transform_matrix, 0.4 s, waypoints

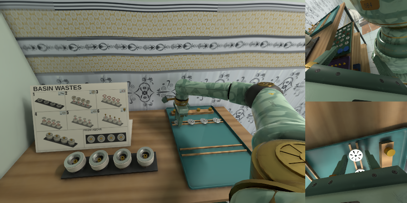R 462 -531 27, 0 0 -100, 79 -61 0, 52. L 272 37 -18, -35 -82 -45, -53 57 -63, 110. Base. Head -43 33. Camera 170 -61 503, 61 -57 -54, -68 -73 0
right matrix: 0.613 0.790 -0.001 0.462 0.790 -0.613 0.001 -0.531 0.000 -0.001 -1.000 0.027; gripper: 0.052
left matrix: -0.775 -0.528 -0.348 0.272 -0.020 0.570 -0.821 0.037 0.632 -0.629 -0.452 -0.018; gripper: 0.110
base: 0.000 0.000 0.000
head: -0.749 0.575

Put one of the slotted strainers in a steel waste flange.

right matrix: 0.612 0.791 0.001 0.462 0.791 -0.612 0.000 -0.530 0.001 0.001 -1.000 0.026; gripper: 0.037
left matrix: -0.775 -0.528 -0.348 0.272 -0.020 0.570 -0.821 0.037 0.632 -0.630 -0.452 -0.018
